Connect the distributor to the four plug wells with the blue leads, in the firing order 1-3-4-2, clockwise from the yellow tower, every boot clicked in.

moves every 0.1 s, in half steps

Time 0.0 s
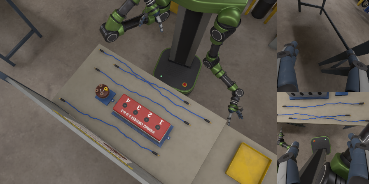C571 R503771452492593465411509545126t500425646i512574647m488574647e435777450 L675930328520556420414471458126t500575645i512426647m488426647e626878443

R501500502
E508510
E526534
L501498502 E547562
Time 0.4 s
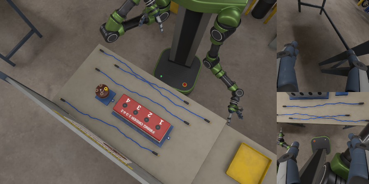C571 R503771452492593465411509545126t500425646i512574647m488574647e435777450 L675930328520556420414471458126t500575645i512426647m488426647e626878443

E561579
E558575
E539551
hold
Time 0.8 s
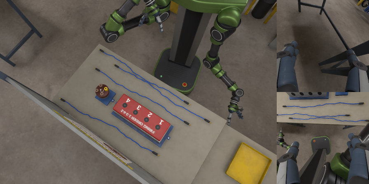C571 R503771452492593465411509545126t500425646i512574647m488574647e435777450 L675930328520556420414471458126t500575645i512426647m488426647e626878443

hold
hold
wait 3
R502498504
R502490504e500492500 L501492502e500492500
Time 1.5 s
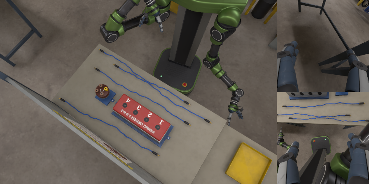C571 R503771452492593465411509545126t500425646i512574647m488574647e435777450 L675930328520556420414471458126t500575645i512426647m488426647e626878443

R502478504e500482500 L501480502e500480500
R501464502e500466500 L501464502e500464500
R501450502e501454497 L500448500e500452500
R501436502e501440497 L500436500e499446503
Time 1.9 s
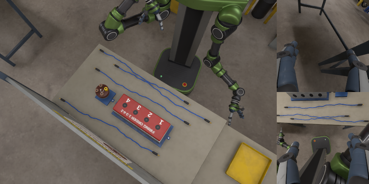C571 R503765452492593465411509545126t500425646i512574647m488574647e435772450 L675924328520556420414471458126t500575645i512426647m488426647e626873443

R501434502e501438497 L500434500e499444503
R502434504e501438497 L501434502e499444503
R502440504e501444497 L501440502e498444501
R501442502e501446497 L501442502e500444500
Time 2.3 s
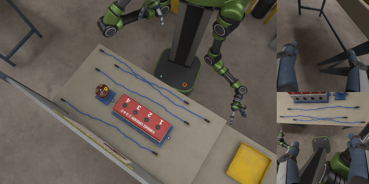C571 R503754452492593465411509545126t500425646i512574647m488574647e435761450 L675913328520556420414471458126t500575645i512426647m488426647e625864444

R501444502e501448497 L501444502e500444500
R501446502e501448497 L501444502e500444500
R502446504e501448497 L500446500e500444500
R502446504e501448497 L500444500e500446500
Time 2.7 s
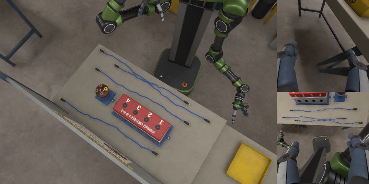C571 R503745452492593465411509545126t500425646i512574647m488574647e435752450 L675904328520557420414471458126t500575645i512426647m488426647e625855444

R501448502e501450497 L500448500e502446499
R501446502e501450497 L501446502e500446500
R501446502e501450497 L501446502e500446500
R502448504e501450497 L501448502e502446499
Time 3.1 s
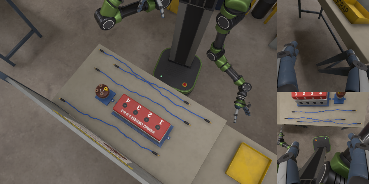C571 R503736452492593465411509545126t500425646i512574647m488574647e435744450 L675896328520556420414471458126t500575645i512426647m488426647e625846444

R502458504e499458498 L501456502e503446497
R502472504 L501470502e503458497
hold
R501494502
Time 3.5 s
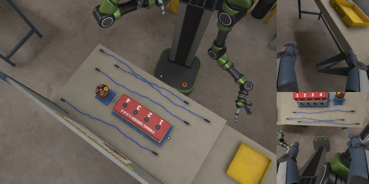C571 R503732453492593465411509545126t500425646i512574647m488574647e435738450 L675891328520556420414471458126t500575645i512426647m488426647e626839443

hold
hold
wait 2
R498496501501500497500t500507500i500493500m500493500 L498500501500500496500t500492500i500508500m500508500
R493496499502500495500t500512500i500488500m500488500 L496500502501502491500t500488500i500512500m500512500
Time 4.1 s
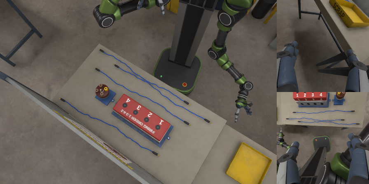C571 R503731452492593465411509545126t500427646i512572647m488572647e435738450 L675891328520556420414471458126t500573646i512428647m488428647e626839444

R485504496505502491500t500511500i500489500m500489500 L491498499502504480500t500489500i500511500m500511500
R477514492507504491500t500510499i500490499m500490499 L487496499505506465500t500489500i500511500m500511500
R467528490507506486500t500511500i500489500m500489500 L480494500506508449500t500489500i500511500m500511500
R461536484508508483500t500511500i500489500m500489500 L474492500507512436500t500489500i500511500m500511500
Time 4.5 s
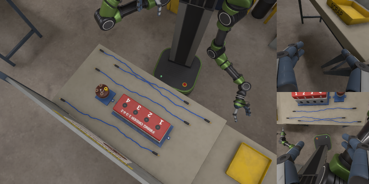C571 R500733451497595469412512546098t500442646i512557647m488557647e435746450 L673891328527554421409487460097t500558646i512444647m488444647e623839446

R453542483507510480500t500512500i500488500m500488500 L470488502507514425500t500489500i500511500m500511500
R451542482505512481500t500511500i500489500m500489500 L466486502506516419500t500489500i500511500m500511500
R449544483502514480500t500511500i500489500m500489500 L465486504508518418500t500489500i500511500m500511500
R450544485498516479500t500504500i500497500m500497500 L466484506508518416500t500497500i500502500m500502500
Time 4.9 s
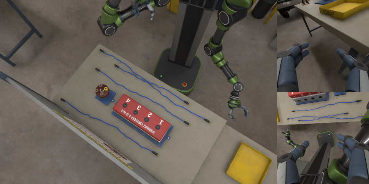C571 R492740448506596472417521552070t500456646i512543647m488543647e435765454 L668889328542542420410529468071t500544646i512457647m488457647e619839451

R451548486496518480500t500516498i500488499m500488499 L466482508508518416500t500485498i500512499m500512499
R451548486496520480500t500503500i500498500m500498500 L465482509506518417500t500498500i500502500m500502500
R453550487495520483500t500516497i500487498m500487498 L465480509506520417500t500484497i500514498m500514498
R453552487495520483500t500496500i500502500m500502500 L465482511505520415500t500503500i500499500m500499500
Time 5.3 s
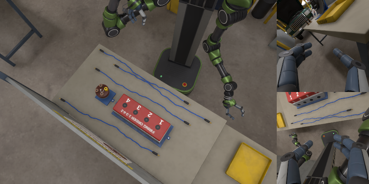C571 R484749445514594469426531560052t500466645i512535646m488535646e437783464 L662886329549523416431569479054t500535645i512464646m488464646e617839458

R456554489494522485500 L466482512505520415500
R457554490494522485500t500492501 L464482513503520416500
R457554492494524487500 L465480515499522418500
R458556494494524487500 L463480516498526418500
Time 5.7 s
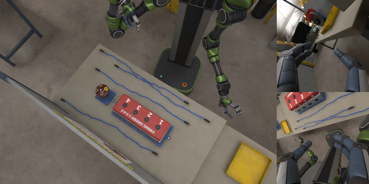C571 R476758443519591464438540567059t500462645i512538646m488538646e444799472 L656883331545502411469594487059t500539645i512463647m488463647e617838463

R460556493494524487500 L463480516496528419500
R460558493495524489500 L464480518496532421500
R461558495495524489500 L464480518495532424500
R462560497496526491500 L465478519496534425500
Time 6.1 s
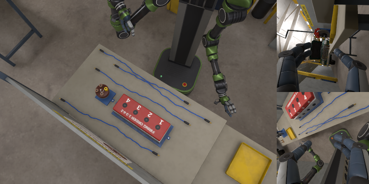C571 R469767441520589459450546574060t500461645i512538646m488538646e453812479 L650879333526483405512598486059t500539645i512462647m488462647e616838467

R462562499496526491500 L465480519496534425500
R464562498497528493500 L465480519496536425500
R464562498498528494500 L464480518494534426500
R464564498499526494500 L464480518494534424500
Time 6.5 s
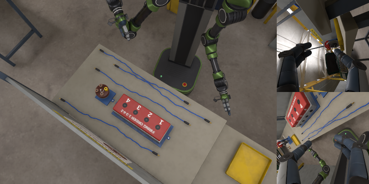C571 R462778441518587454465549580060t500461645i512538646m488538646e464822484 L643875336497476403548585478059t500539645i512462647m488462647e614837469

R465564500499526494500 L463478520493530423500
R466566502501526493500 L463478520491528419500
R465566504502526495500 L465478519489528420500
R467568503504524494500 L465478519488528420500
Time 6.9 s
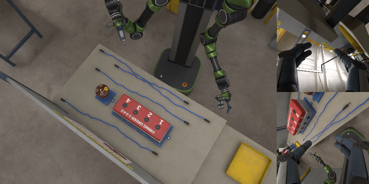C571 R456789441515586452479550584060t500461645i512538646m488538646e476829487 L635872339470480407575555464059t500539645i512462647m488462647e612837471

R467568503505524496500 L466478521488532422500
R467568503505524496500 L466480521491534423500
R467568505505524496500 L466480521494536424500
R468570507505524496500 L466480523496538425500
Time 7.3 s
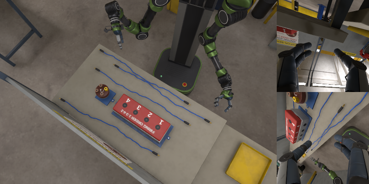C571 R450800441511587452492549587060t500461645i512538646m488538646e487834489 L629869343447494415583516447059t500539645i512462647m488462647e610836471

R469570509506524498500 L467478525501540428500
R469570509506524498500 L470478526504542429500
R469572509508522499500 L472478527506544428500
R469572509508522499500 L474480526508544427500
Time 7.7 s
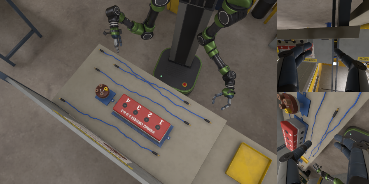C571 R444812442507589454505546589060t500461645i512538646m488538646e496837491 L623865347432520430569484429059t500539645i512462647m488462647e608836471

R469572509509522501500 L475480528508544427500
R472572510509522501500 L478478529508544427500
R472572510509522501500 L479476533508544427500
R471572513510522502500 L480474535508544427500
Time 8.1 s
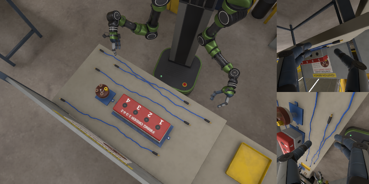C571 R439825443502591458516541590060t500461645i512538646m488538646e504838492 L618863352432553449538465414059t500539645i512462647m488462647e608836471

R471574513510522502500 L481474537506544428500
R471574514512522503500 L482474538506544428500
R473574514512520503500 L482474538507546430500
R473574514512520503500 L482474540507546430500
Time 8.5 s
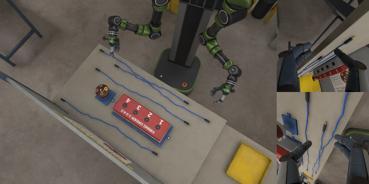C571 R434837446497593464526536590060t500461645i512538646m488538646e511839493 L615859358450580466499461408059t500539645i512462647m488462647e611836472

R473572514511518504500 L485474541506546432500
R475568513511518504500 L487474540505544435500
R480558513511516506500 L490474537504538444500
R485548511509512505500 L494478531504532455500
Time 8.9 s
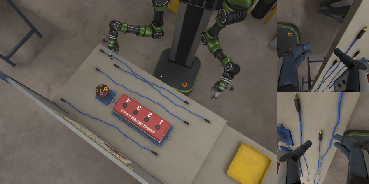C571 R429849448492595470535531589060t500461645i512538646m488538646e516839494 L613856365477595479463471412059t500539645i512462647m488462647e615837472

R489534509506508504500 L496484521504522468500
R493522505503506503500 L499490513503514481500
R497510503 L499494507
L502498504501502497500
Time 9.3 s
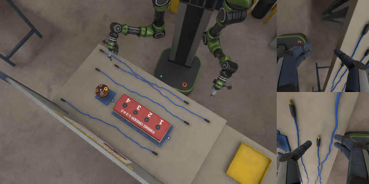C571 R428854449489596474538529588060t500461645i512538646m488538646e518839494 L613854368489598482450479416059t500539645i512462647m488462647e617837471

hold
hold
L501498502500500500500
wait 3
R503498503
hold
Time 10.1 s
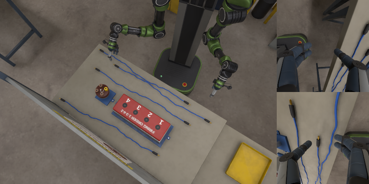C571 R428854449489596474538529588060t500461645i512538646m488538646e518839494 L613854368489598482450479416059t500539645i512462647m488462647e617837471

hold
R501498502
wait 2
B502498495
B509490481
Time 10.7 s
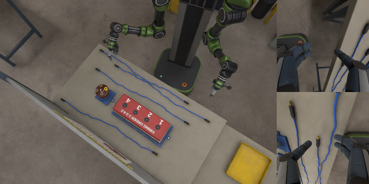C571 R427853450488596474539529588060t500461645i512538646m488538646e518839494 L612854368489598482449479417059t500539645i512462647m488462647e616837471

B518480463
L494498501 B525472448
B527469442
B525471446
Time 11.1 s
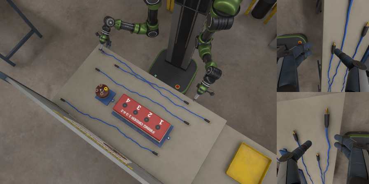C571 R408854468485596476551528581060t500461645i512538646m488538646e507839498 L578854360487598484437479425059t500539645i512462647m488462647e601837462

B519478459
B509489478
hold
R513490501501500502500
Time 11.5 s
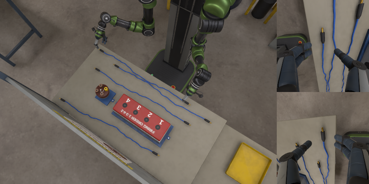C571 R402854476483596476556529578060t500461645i512538646m488538646e500839501 L566853359486598485433479429059t500539645i512462647m488462647e591837458

R506494498
hold
hold
hold
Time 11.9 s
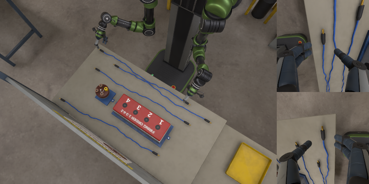C571 R402854476483596477556528578060t500461645i512538646m488538646e500839501 L566853358486598485433479428059t500539645i512462647m488462647e591837458

hold
hold
R506504501503500498500t500502500i500498500m500498500 L503506498503500498500t500498500i500502500m500502500
R504514502510500493500t500505500i500495500m500495500 L500516493508500494500t500495500i500505500m500505500
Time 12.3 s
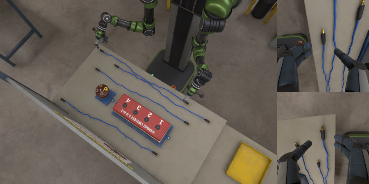C571 R402854476484596478556527578058t500462645i512537646m488537646e500839501 L567854358486598486433480428058t500538645i512463647m488463647e591837458

R506532501521500485500 L495532486514500488500
R508546501529500479500t500505500i500495500m500495500 L493548480519500482500t500495500i500505500m500505500
R510556500534500476500t500505500i500495500m500495500 L492556479522498479500t500495500i500505500m500505500
R508556501533500477500t500505500i500495500m500495500 L493556480522498479500t500495500i500505500m500505500
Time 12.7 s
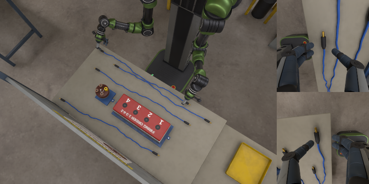C571 R403862476495600494558508581046t500468645i512531647m488531647e497839501 L566862355496600496432495427046t500532645i512469647m488469647e592838451

R507552503524500483500t500505500i500495500m500495500 L497550485516498484500t500495500i500505500m500505500
R505544504515500490500t500505500i500495500m500495500 L500542493510498490500t500495500i500505500m500505500
R505532504t500501500i500495500m500495500 L502532499t500495500i500505500m500505500
R506532505t500499500i500495500m500495500 L501520502t500496500i500505500m500505500
